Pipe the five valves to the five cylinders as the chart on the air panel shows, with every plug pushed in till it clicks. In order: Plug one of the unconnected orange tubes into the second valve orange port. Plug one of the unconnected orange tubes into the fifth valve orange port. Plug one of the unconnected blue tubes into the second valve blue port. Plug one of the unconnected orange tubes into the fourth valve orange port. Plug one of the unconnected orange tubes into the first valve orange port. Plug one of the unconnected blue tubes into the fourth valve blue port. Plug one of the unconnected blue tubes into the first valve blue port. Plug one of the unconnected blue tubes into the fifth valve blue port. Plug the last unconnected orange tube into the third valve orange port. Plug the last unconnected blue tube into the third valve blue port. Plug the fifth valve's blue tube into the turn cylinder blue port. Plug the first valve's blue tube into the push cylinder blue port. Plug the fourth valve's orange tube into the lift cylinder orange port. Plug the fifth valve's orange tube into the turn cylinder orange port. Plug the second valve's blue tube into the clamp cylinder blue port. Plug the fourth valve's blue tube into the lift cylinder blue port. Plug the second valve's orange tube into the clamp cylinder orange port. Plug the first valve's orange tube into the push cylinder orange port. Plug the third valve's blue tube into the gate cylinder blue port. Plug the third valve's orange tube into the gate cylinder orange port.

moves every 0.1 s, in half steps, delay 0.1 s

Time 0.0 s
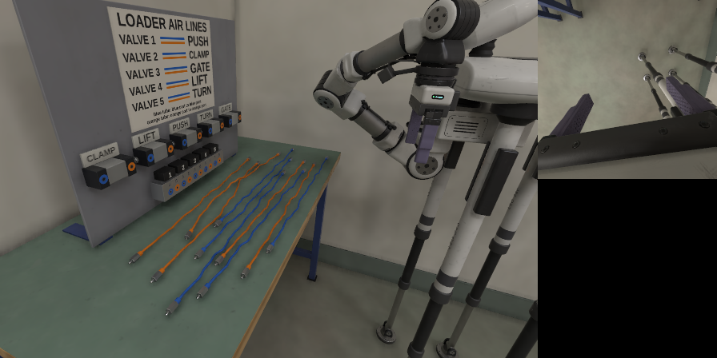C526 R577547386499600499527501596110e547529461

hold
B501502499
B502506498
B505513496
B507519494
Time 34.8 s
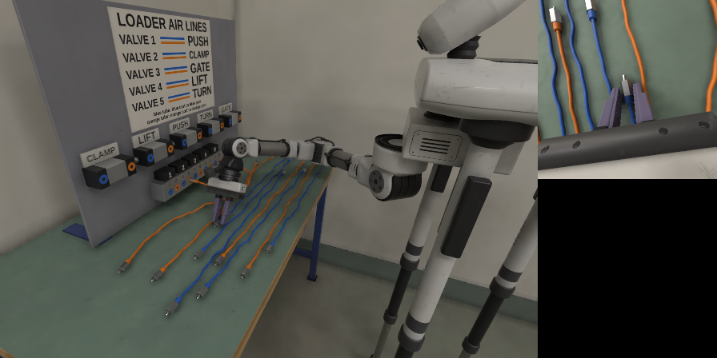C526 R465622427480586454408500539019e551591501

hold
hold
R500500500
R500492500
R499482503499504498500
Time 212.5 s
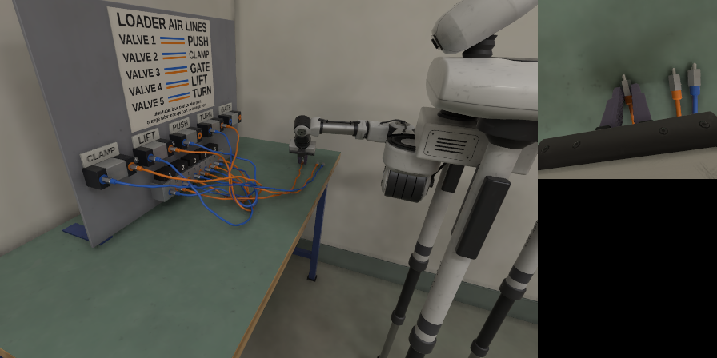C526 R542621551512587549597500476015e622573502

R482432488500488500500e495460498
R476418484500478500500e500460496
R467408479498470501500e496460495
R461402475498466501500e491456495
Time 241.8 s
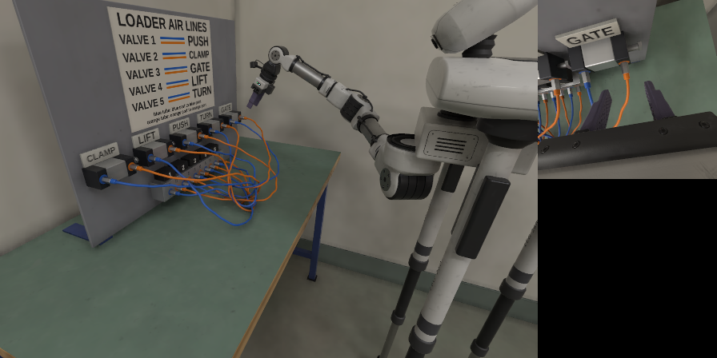C526 R487556553454587520538499592051e584549502

R567458473e558486499
R556466478e549488496
R543478484
R530484489
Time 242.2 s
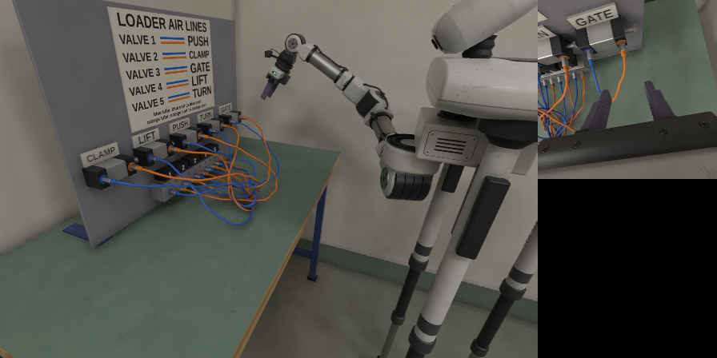C526 R500547547454586519538500592051e595546502

R515492494
R505498496
hold
hold
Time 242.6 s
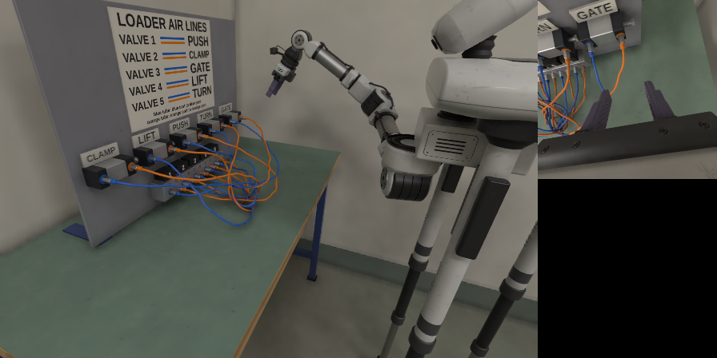C526 R503546546454587519538500592051e597546501

hold
hold
hold
hold
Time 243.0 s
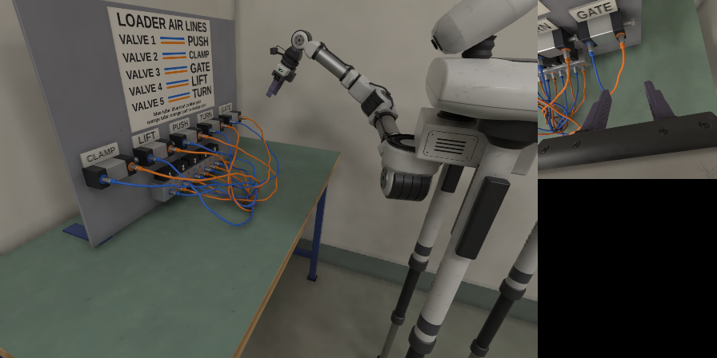C526 R503546546454587519538500592051e597546501

hold
hold
hold
hold
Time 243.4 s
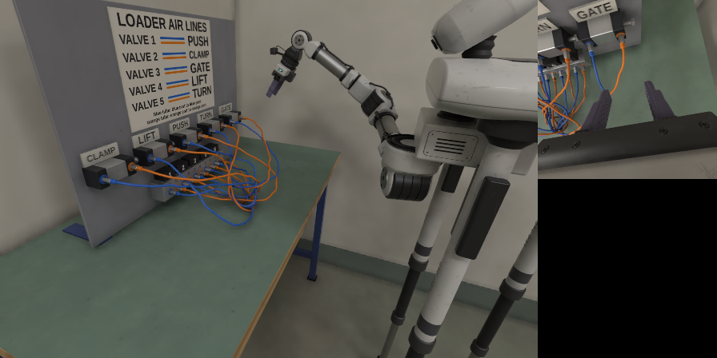C526 R503546546454587519538500592051e597546501

done
